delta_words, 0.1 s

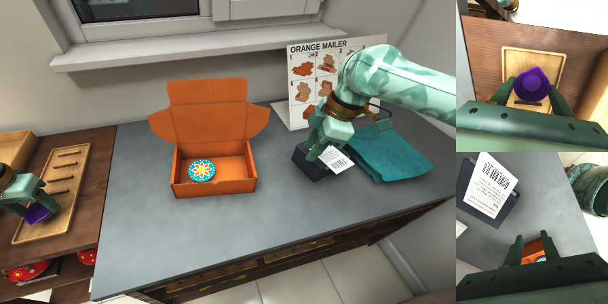R 207 370 338, -17 99 2, -16 -1 -99, 35. L -492 487 236, 0 100 -1, -99 0 -15, 67. Base. Head 2 48. Camera 1290, 0 74 67, 100 0 0

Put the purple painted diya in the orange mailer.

R up 1 near 1 L right 19 up 51 away 5 cw 3 close 6 B500500500
